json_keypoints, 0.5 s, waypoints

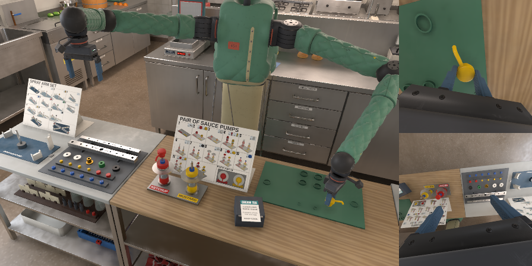R 863 -515 585, 0 0 -100, 0 -100 0, 110. L 756 504 64, 1 0 -100, 85 -53 1, 38. Base. Camera 1820 172 1044, -81 -20 -55, -24 97 0
{"right": {"points": [862.9, -514.8, 704.7, 862.7, -450.1, 584.6, 862.7, -580.1, 584.9]}, "left": {"points": [754.9, 504.4, 183.6, 780.3, 488.8, 63.8, 730.9, 519.5, 63.5]}, "base": [0.0, 0.0, 0.000]}

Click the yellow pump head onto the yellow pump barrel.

{"right": {"points": [862.9, -516.3, 704.3, 862.6, -451.5, 584.1, 862.7, -581.5, 584.4]}, "left": {"points": [766.2, 324.4, 248.3, 777.3, 303.1, 128.3, 754.4, 345.5, 128.3]}}
